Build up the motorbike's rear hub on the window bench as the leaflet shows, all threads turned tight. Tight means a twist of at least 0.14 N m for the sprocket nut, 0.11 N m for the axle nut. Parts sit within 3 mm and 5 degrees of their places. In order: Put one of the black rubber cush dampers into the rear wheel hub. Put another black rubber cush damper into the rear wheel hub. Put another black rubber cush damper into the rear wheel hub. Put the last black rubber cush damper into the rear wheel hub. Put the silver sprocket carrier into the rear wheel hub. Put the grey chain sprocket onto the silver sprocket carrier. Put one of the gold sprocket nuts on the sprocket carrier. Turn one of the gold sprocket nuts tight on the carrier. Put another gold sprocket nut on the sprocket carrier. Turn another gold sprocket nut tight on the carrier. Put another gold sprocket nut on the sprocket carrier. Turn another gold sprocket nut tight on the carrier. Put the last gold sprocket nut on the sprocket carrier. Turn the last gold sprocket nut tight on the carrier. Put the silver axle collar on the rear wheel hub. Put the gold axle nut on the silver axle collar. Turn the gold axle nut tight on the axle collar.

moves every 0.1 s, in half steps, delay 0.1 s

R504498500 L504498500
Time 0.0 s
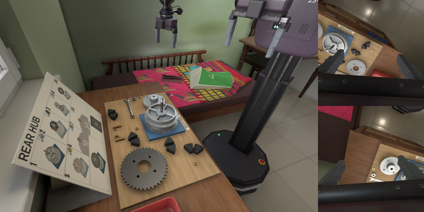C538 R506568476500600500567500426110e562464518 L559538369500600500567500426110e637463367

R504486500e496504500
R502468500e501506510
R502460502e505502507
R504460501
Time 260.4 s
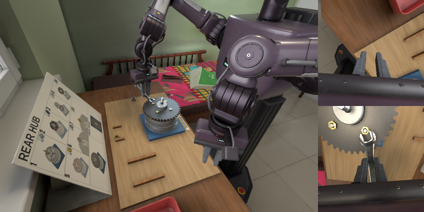C538 R482605408500600500415500447013e506508474 L533598317500600500405500530019e600511289

R500500502500498500500
R496504502
R496508502500496500500
R497508504
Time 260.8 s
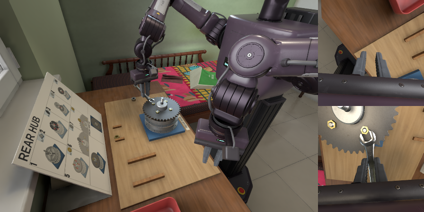C538 R482606408500600500416500445013e506509474 L533598317500600500405500530019e600511289

R499508504500498502500
R504506500
R507504495
R509502493
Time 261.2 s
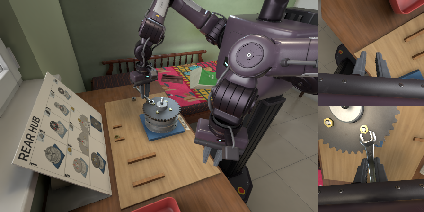C538 R482607408500600500417500445013e505509473 L533598317500600500405500530019e600511289

R509500495
R510498497498504500500
R510498503498514500500
R511498507500522500500
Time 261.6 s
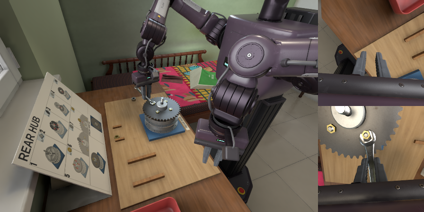C538 R484608407499600500414499449013e505510474 L533598317500600500405500530019e600511289

R511498507500524500500
R513498506500526500500
R513498506500526498500
R513498506500524498500
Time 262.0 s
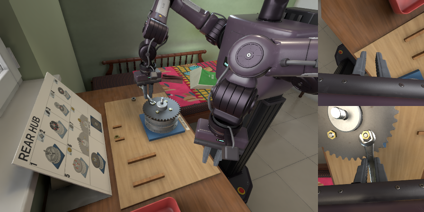C538 R486608408499600500407499465013e505511475 L533598317500600500405500530019e600511289

R511498505500518500500
hold
hold
R500498500500492500500
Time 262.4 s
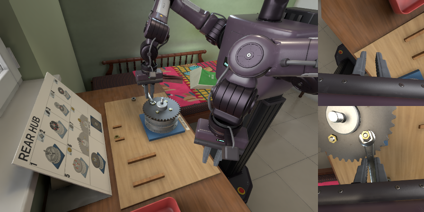C538 R487608408499600500404499471013e505511476 L533598317500600500405500530019e600511289

R496498499500484498500
R493498505500486500500
R491498511
R494486513500500500500
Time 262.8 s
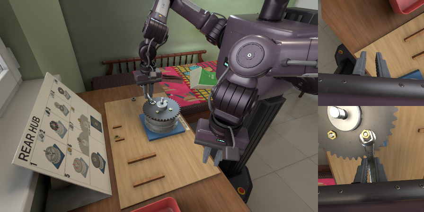C538 R485608409499600500407500463013e505511476 L533598317500600500405500530019e600511289

R500476514500506500500
R516480516500522500500
R535492520500542500500e505500524
R549496522500558500500e505504528
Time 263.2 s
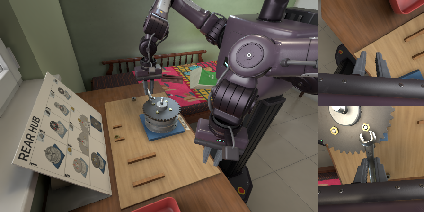C538 R488604412500600500402500480013e507510481 L533598317500600500405500530019e600510289

R559498523500568500500e506508530
R565500518500572500500e503510522
R567500508500574500500e499508512
R568498498500574500500e496506499
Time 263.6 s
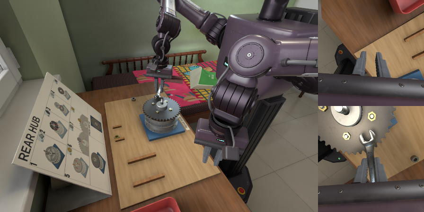C538 R502604416499600500406499534013e508512486 L533598317500600500405500530019e600510289

R567498490500574498500e492504487
R562500480500570498500e489500475
R555502475500564500500e488500465
R540500479500550500500e490500469
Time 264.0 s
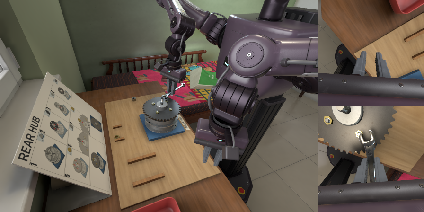C538 R515604412499600500436499577013e506512481 L533598317500600500405500530019e599510289

R527500487500534498500
R515500494500518498500
hold
hold
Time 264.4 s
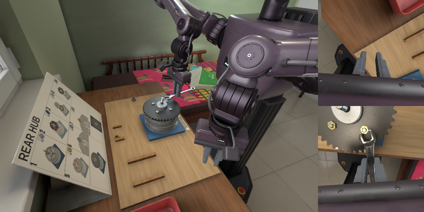C538 R519605409500600500449500586013e505512478 L533598317500600500405500530019e599510289

R500498502
hold
R502502502
R504506503
R507510505
R505510505498502500500
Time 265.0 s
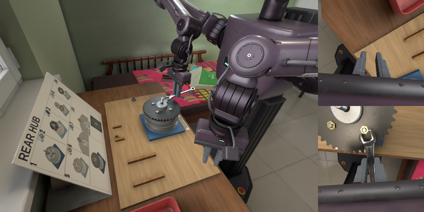C538 R519606410500600500449500586013e505513478 L533598317500600500405500530019e599510289

R500508502
R498506498
R495504495
R493502493500500502500
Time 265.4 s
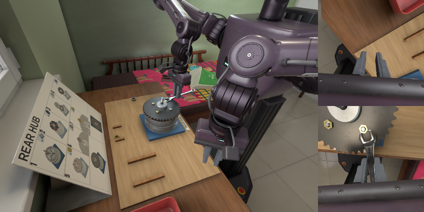C538 R519608409500600499450501587013e504514478 L533598317500600500405500530019e599510289

R493500495
R497498494500506500500
R503498494500516500500
R507498493500522500500
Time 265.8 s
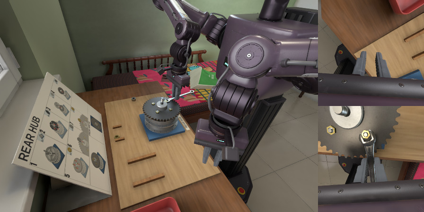C538 R518608407500600500453500588013e503514476 L533598317500600500405500530019e599510289

R507498491500524500500
R507498491498526500500
R505498491498526500500
R505498491500524500500
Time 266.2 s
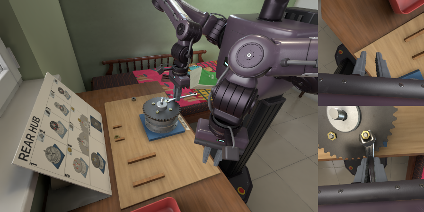C538 R519608405500600500469500595013e503515473 L533598317500600500405500530019e599510289

R503498494500518500500
hold
hold
R500498504498492500500e504494503
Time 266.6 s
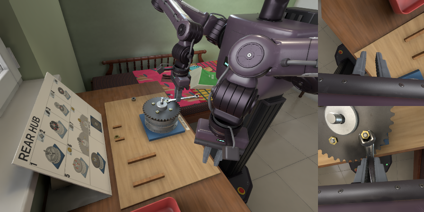C538 R519608404499600500477500597013e502515472 L533598317500600500405500530019e599510289

R499498510498484500500
R504498514500488500500
R512498513
R513486510
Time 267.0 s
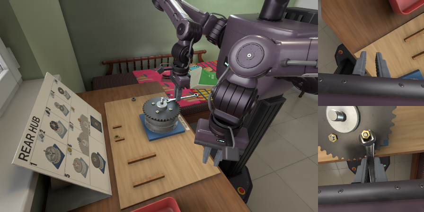C538 R520608406500600499470501595013e503514474 L533598317500600500405500530019e599510289

R513476504500506500500
R515482488500520500500
R518492470500538500500e497492462
R520498453500554498500e503480443
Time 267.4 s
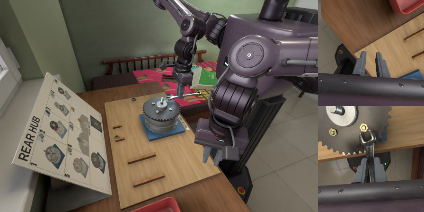C538 R522604404499600500481500598013e504512471 L533598317500600500405500530019e599510289

R519498441500564498500e504482433
R515498438500570500500
R509498438500572500500
R498498438498570500500
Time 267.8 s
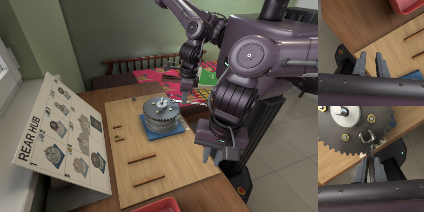C538 R526604391500600500530500595013e504511456 L533598317500600500405500530019e599510289

R488498439498570500500e507500445
R481500444500568500500e514488450
R478498450498562500500e509498461
R480498466498548500500
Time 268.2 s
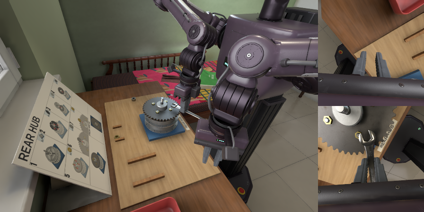C538 R522604377500600500574500567013e505510445 L533598317500600500405500530019e599510289

R485498480500532500500
R493500491500516500500
hold
hold
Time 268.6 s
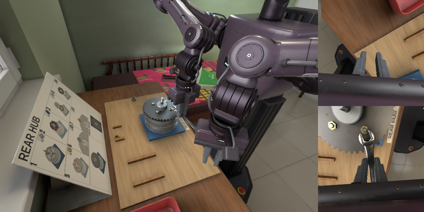C538 R520605373500600500587500550013e505512442 L533598317500600500405500530019e599510289

hold
hold
hold
R502502502
R504506501
